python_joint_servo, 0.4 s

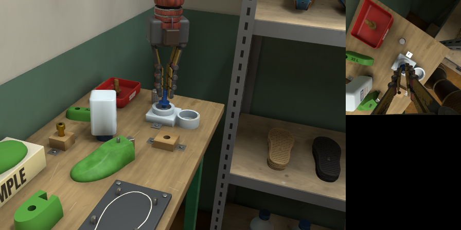R joints 34 28 31 75 0 46 -135, 570 -364 85, 0 0 -100, -98 -20 0, 11. Torso joints 264. Camera 633 477 465, -9 -88 -47, -100 7 6
arm.servo_j([0.594, 0.488, 0.540, 1.308, -0.003, 0.799, -2.360])
arm.gripper.move(0.011)
torso.move(0.264)

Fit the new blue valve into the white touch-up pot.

arm.servo_j([0.594, 0.499, 0.544, 1.304, -0.003, 0.788, -2.360])
arm.gripper.move(0.000)
